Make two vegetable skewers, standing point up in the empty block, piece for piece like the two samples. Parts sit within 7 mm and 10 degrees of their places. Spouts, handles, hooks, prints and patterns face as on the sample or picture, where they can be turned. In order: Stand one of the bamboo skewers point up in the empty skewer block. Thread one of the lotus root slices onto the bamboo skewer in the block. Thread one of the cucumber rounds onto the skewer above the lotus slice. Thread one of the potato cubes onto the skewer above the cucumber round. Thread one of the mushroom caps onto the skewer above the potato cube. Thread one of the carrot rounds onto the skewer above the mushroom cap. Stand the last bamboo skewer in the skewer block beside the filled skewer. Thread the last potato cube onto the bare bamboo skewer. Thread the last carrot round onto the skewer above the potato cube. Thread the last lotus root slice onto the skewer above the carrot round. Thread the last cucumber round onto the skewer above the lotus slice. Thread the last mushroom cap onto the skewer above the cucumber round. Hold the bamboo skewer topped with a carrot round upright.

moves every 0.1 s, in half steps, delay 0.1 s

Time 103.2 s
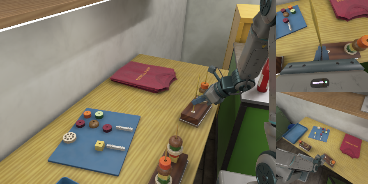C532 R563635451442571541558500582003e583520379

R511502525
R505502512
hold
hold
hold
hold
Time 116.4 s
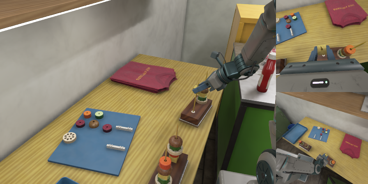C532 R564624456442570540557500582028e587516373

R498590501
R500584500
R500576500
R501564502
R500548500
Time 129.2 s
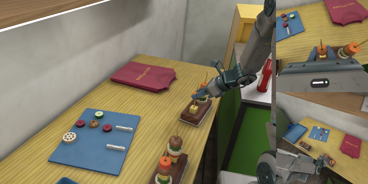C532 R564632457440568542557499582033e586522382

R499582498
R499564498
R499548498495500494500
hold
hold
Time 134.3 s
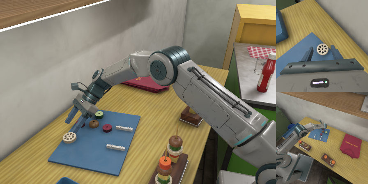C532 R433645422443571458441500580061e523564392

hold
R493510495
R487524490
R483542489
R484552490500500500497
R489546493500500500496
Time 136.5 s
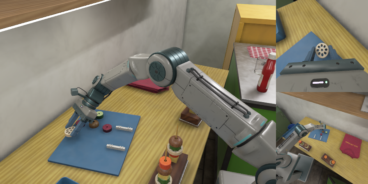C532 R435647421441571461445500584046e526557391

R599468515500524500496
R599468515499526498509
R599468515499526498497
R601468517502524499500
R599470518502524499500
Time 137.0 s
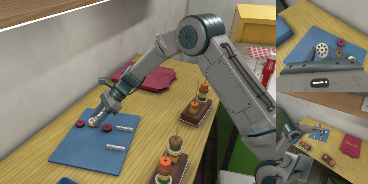C532 R459638424433570475465500594044e542539389

R598470517499526498500
R599468515499526498500
R601468517500526500500
R601468517500524500500
R599470518499524498500
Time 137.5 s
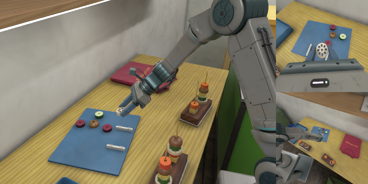C532 R487630429429571493489499599042e559525381

R599468518499526498500
R599468515500526500500
R601468517500526500500
R601470517500524500500
R601470517500524500500
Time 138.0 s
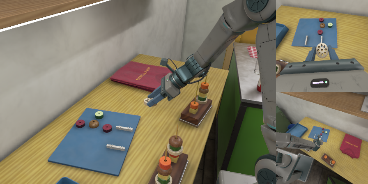C532 R515621434430571510514500599042e571515370

R602468519500526500500
R601468517499526498500
R601468517499526498500
R601470517500526500500
R601470517500526500500
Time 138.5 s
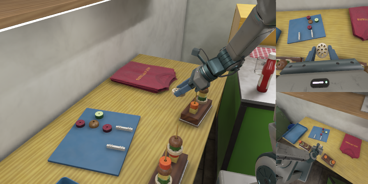C532 R546611439435571528539500592042e581510357

R595470517500524500500
R587474516500520500500
R564480511500516500500
R539488506500510500500
R515494503
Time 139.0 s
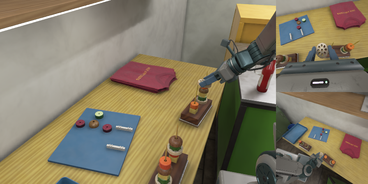C532 R567605442441570539555500583042e585508353

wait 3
R500500500
hold
hold
R498502513
R492504528
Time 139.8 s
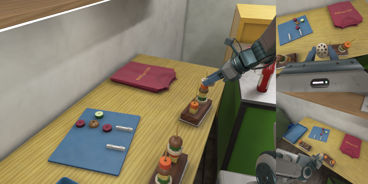C532 R569604442441570540557500582042e585508353

R486506548
R483506564e500516550
R486506554
R491506536500502500500
R493506516
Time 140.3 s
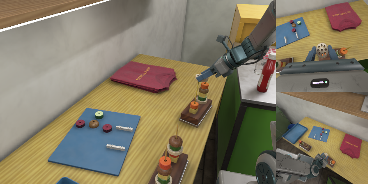C532 R566606455441571540557500582042e584511363

R495510507
R498516504
R497520503
R497524500
R500526497
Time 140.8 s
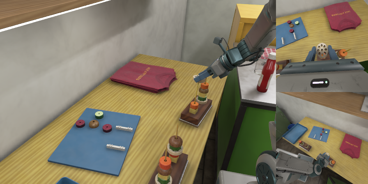C532 R565610458442571540557500582042e584513367

R503520497
hold
hold
R499504498
R499504498499500498521
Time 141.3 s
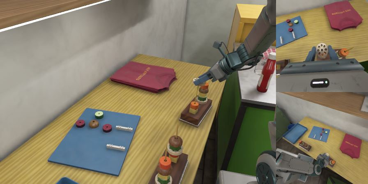C532 R565612457442570541557500582042e584514368

hold
hold
hold
R500498500
R498494501503500503500
R498486501506500508500
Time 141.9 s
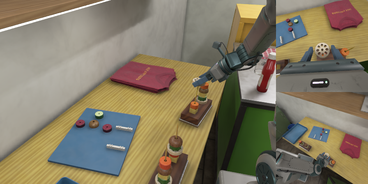C532 R565613457442571540557500582063e584514368

R498476501510500515500
R498468501514500522500
R497468503518500527500
R497474505520500527463
R495486504520500527500
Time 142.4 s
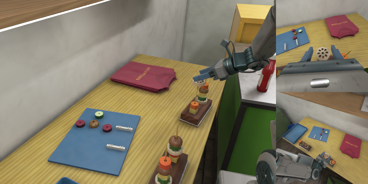C532 R564605458429551549557500582063e588514368

R495494504520500530500
R497498503520500530500
R498498504519500529500
R497498503519500529500
R497504503520500527500
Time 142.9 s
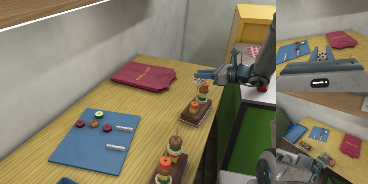C532 R563604459419520556557500582026e593520379

R498526501515500521500
R499552498508500512500
R496568498
R496578498
R497584497500500500500
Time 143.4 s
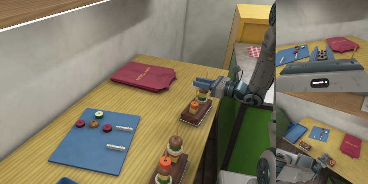C532 R562615458418507557557500582026e597529391

R499584498
R499574498e518554543
R499560498
R499542498
R497530500
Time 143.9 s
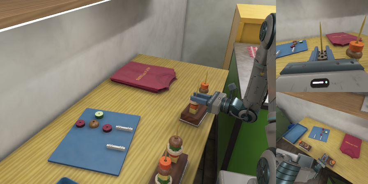C532 R562633458418506557557499582026e601545404

hold
hold
hold
hold
R502496499
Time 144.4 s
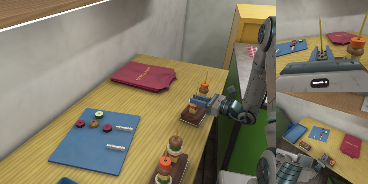C532 R562635458418505557557499582026e601546405

R506482495495500494500
R526472478488500486500
R536470459485498479508
R500478448485490473500
R451488445487484472506
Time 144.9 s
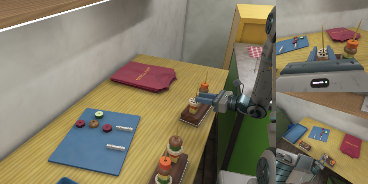C532 R567629452419520555556500583034e600536397

R416496448488482473500
R404500455491480477505
R398504466492480478500
R394508477492482478503
R393512485492484481500
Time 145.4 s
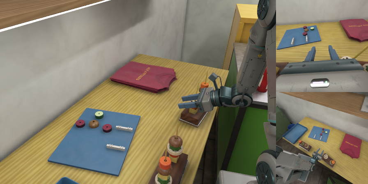C532 R540629440419545536539496592048e582522383

R394514495493488485500
R396516510494490487500
R398520516495490488500
R399522523497492490500
R400522524497492490500
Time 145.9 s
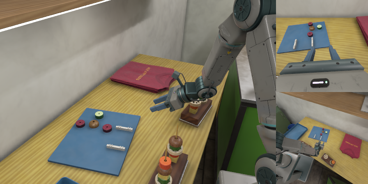C532 R514634442421556526530497595048e571524383

R399520526497492490500
R400520527498492491500
R400522527496494493500
R401522526495494491500
R401520526497492490500
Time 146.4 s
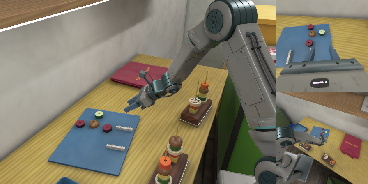C532 R486640449425564518523499597048e557532389

R401520526498492491500
R406520525498494491500
R417518523498494491500
R439512515
R464508510499498498500
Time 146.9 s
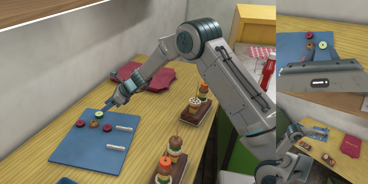C532 R461645456430570511515500599048e540545393

R484504506
hold
hold
hold
hold
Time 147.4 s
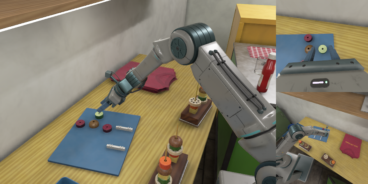C532 R458646457430570511515500599048e536549393

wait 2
R493508501
R484520503
R480540504
R483552504500500500497
R490544503
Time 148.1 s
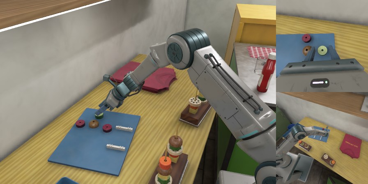C532 R454653458430571510515500599045e534555396

R496528501500500500497
R500512500
R500504500500500500497
hold
R502500499500500500497
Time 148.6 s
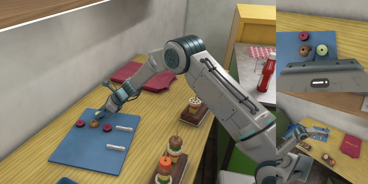C532 R454657458430571510515500599039e533558397

hold
R500500500
R500498500502500499497
R500486500
R503470500500500500500
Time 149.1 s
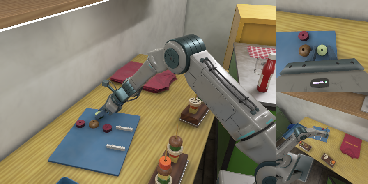C532 R454656458430571511515500599036e533557397

R517446496498502501497
R539432491500504500500
R565432484500506500500
R585442480500506500500
R593446479500508500500
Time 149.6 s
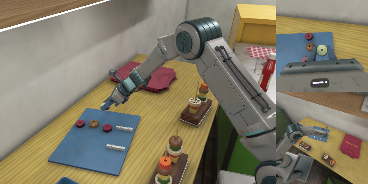C532 R467640455430571514519500598035e543541390

R594446478500508500500
R594448478499508498500
R594450478499508498500
R594448478500508500500
R595448480500508500500
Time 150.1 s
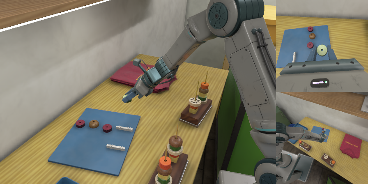C532 R493626449432570520527499596035e558524379

R597448481497508500500
R597450481497508500500
R598454483500508500500
R602458487500510500500
R604464493500512500500
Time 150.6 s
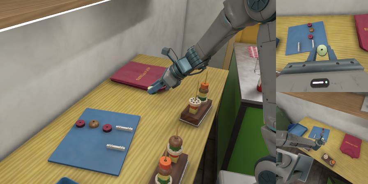C532 R517614444433570524534500594035e569515367

R605468495500512500500
R605472498499512498500
R606476502499514498500
R609482508500516500500
R609486508500516500500
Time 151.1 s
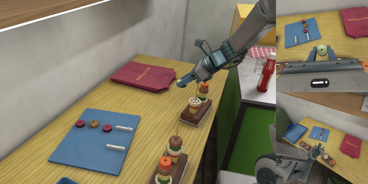C532 R546606443437571532546500589035e578509356

R603490510500516500500
R594494512500514500500
R569498510500510500500
R542500506499506498500
R518498503
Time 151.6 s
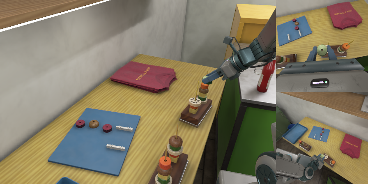C532 R571604445442571540557500582035e584509355

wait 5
R500500500
hold
hold
R495502510
R487504522
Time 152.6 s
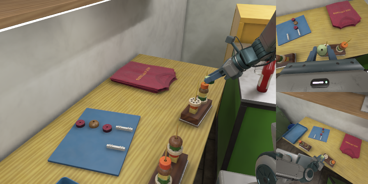C532 R571604446442571540557500582035e584509356

R478506539
R475506548
R478506542
R485504529
R492506515
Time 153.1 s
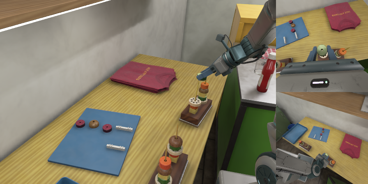C532 R566605456442571540557500582035e581512363

R497512505
R497516503
R496520501
R499524498
R502526499
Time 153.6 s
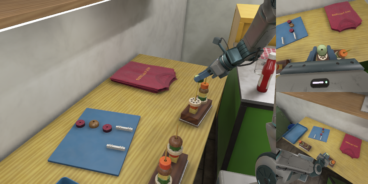C532 R564609458442571540557500582035e581513367

R502516499
R502514499500502500500
hold
hold
R500508500499500498513
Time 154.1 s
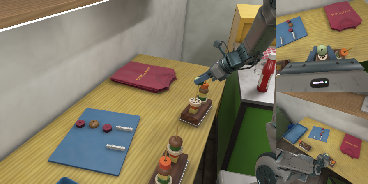C532 R565611457442570541557500582035e581514368

hold
hold
hold
R500496500
R498492501503500503500
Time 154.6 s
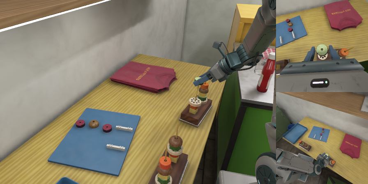C532 R565612457442571541557500582048e581514369

R498486501505500509500
R498474501511500517500
R498464501517500523500
R497468503518500527500
R495476504520500530469
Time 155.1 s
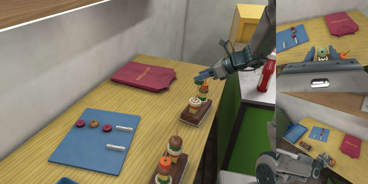C532 R564606458433558547557500582048e583514368

R495490504520500530500e525514529
R497496503520500530500
R498498504521500532500
R495498504523500530500
R497502503522500529500
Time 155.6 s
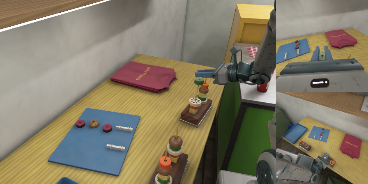C532 R563604459421526555557500582017e588518376

R498510501519500529500
R497538500513500518500
R497568500
R496582498
R496594498497500500500
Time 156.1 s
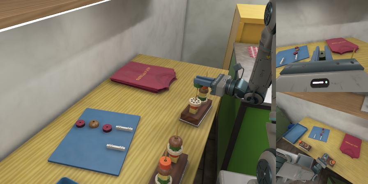C532 R563613459418506557557499582017e593528390

R496590498
R497580497
R497560497
R497542500
R497524500
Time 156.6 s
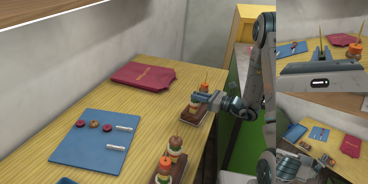C532 R562630458418504557557499582017e596544404

hold
hold
hold
R499502498
R505488496495500494500
R524476479490500485500
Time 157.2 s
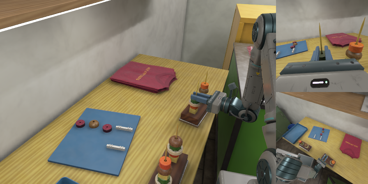C532 R562630458418506557557500582017e595542403

R536468465486498478508
R496476461488490476500
R443490467489482478517
R407500474493476480500
R393502475494474481507
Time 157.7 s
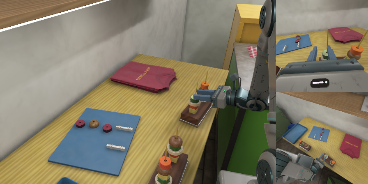C532 R560625450417527549551497586035e588528391

R381506477496474483500
R388504479497476481505
R395508481496478483500
R395510484497478484505
R395514487497478484500
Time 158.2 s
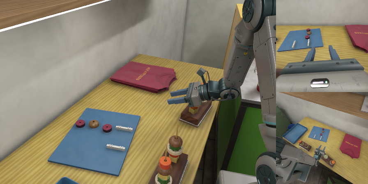C532 R529627444414542528529494596051e573525386

R394516490497478484500
R396520491497480484500
R397522493496480485503
R395524494497482487500
R397526498497482487500
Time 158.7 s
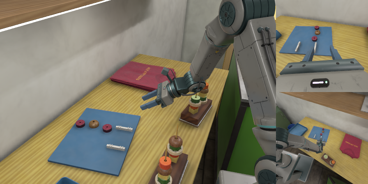C532 R500632442417555510508495600054e559529387

R399530499497482487500
R401532500497482487500
R399530501498484488500
R400530503500484487500
R406528501498484488500
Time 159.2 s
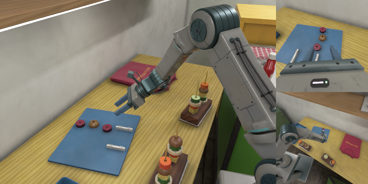C532 R472640442424565495491497600054e542541390

R416526500498486488500
R440518501499490493500
R463510500499494496500
R484504500
hold
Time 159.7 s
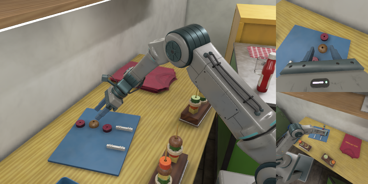C532 R455645443431571486480500598054e532550391

R500500500
hold
hold
R500500500
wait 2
R493510498
R485524497
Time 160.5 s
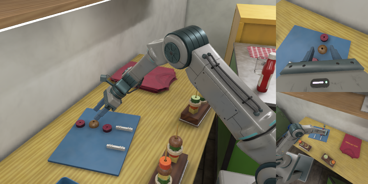C532 R455645443431571486481500598054e532551391

R479544497
R479554497500500500497
R487548498500500500496
R496530498
R500512500501500502497
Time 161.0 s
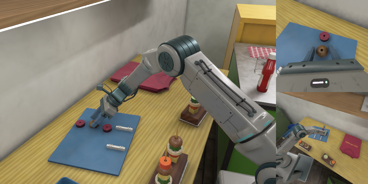C532 R450657442431571486480500598050e528559394

hold
R500502500500500500497
hold
R500500500500500500497
hold
hold
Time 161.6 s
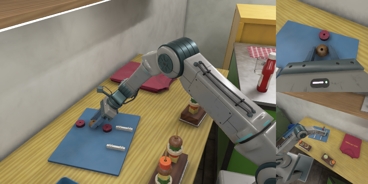C532 R450658442430570486480500598043e528559395

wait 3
R500486500
R504470499
R521450500500504500500
R543436501500508500500
R571440500500514500500
